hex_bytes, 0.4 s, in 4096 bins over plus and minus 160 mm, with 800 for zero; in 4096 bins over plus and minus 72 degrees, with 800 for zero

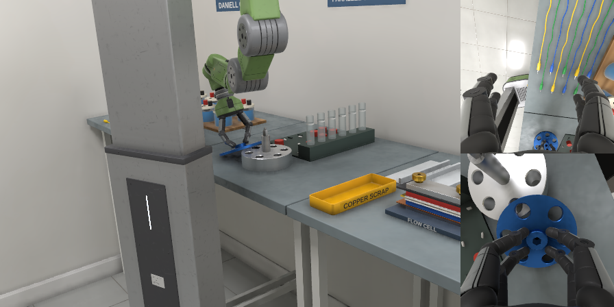R -7 457 1651, 22 94 -26, -97 17 -20, 26, tips 19 -20 147, 18 22 147, -18 21 147, -18 -22 146. L -375 306 1965, 0 100 0, 75 0 67, 126, tips 18 74 147, 18 -74 147, -18 -74 147, -18 74 147. Base. Camera 508, -2 29 96, 100 8 0

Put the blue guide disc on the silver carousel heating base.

80680082A8048037F2FF07F783A7EE8007B57EB8007BD7E28008457ED800800800800800800000800800800800800800800800800800800800800800800
